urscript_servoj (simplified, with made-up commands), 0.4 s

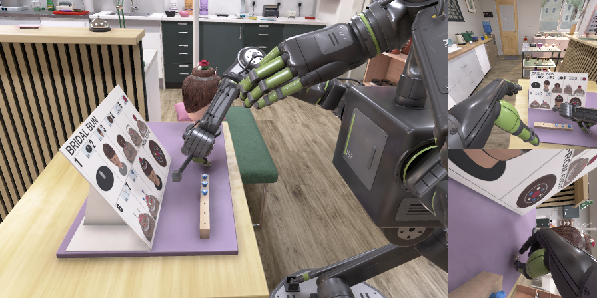R joints 108 13 -129 86 86 -107 98, 476 -224 778, -46 -47 -75, 68 -74 5, 7, tips 15 31 124, 15 63 125, 6 43 74, -9 40 66, -21 39 60. L joints 120 52 -52 123 92 -103 105, 358 150 1139, 30 -53 -80, -92 -37 -10, 96, tips 15 12 123, 21 -106 124, 4 -106 125, -13 -107 122, -28 -104 102. Torso joints 229. Base. Camera 471 631 1285, -6 -88 -47, -100 5 3
right: servoj([1.8916, 0.2258, -2.2468, 1.4962, 1.5009, -1.8689, 1.7048])
right: rq_move(235)
right: set_thumb([0.015, 0.031, 0.124])
right: set_index([0.015, 0.063, 0.125])
right: set_middle([0.006, 0.043, 0.074])
right: set_ring([-0.009, 0.040, 0.066])
right: set_little([-0.021, 0.039, 0.060])
left: servoj([2.0912, 0.9081, -0.9046, 2.1422, 1.6012, -1.7976, 1.8390])
left: rq_move(0)
left: set_thumb([0.015, 0.012, 0.123])
left: set_index([0.021, -0.106, 0.124])
left: set_middle([0.004, -0.106, 0.125])
left: set_ring([-0.013, -0.107, 0.122])
left: set_little([-0.028, -0.104, 0.102])
set_torso([0.229])
set_base([0.000, 0.000, 0.0000])

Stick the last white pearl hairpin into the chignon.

right: servoj([1.8905, 0.2290, -2.2482, 1.4964, 1.4975, -1.8666, 1.7039])
right: rq_move(236)
right: set_thumb([0.015, 0.030, 0.124])
right: set_little([-0.021, 0.039, 0.059])
